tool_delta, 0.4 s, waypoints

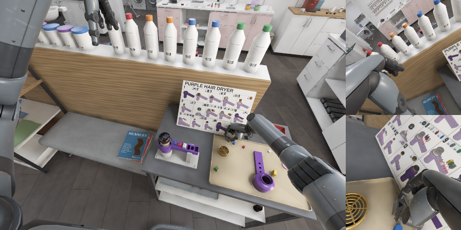R 344 747 480, -15 98 -10, -47 1 88, 11, tips 16 27 123, 25 65 125, 6 44 67, -13 41 59. L -198 153 456, 0 100 0, -10 0 -99, 96, tips 17 13 122, 29 -106 123, 6 -107 125, -18 -107 121. Base. Camera 1624, 0 75 66, 100 0 0

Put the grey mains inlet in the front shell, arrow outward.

R503499484500500500489t502509498i499492498m500500497r500501498 L500500500 B500500500
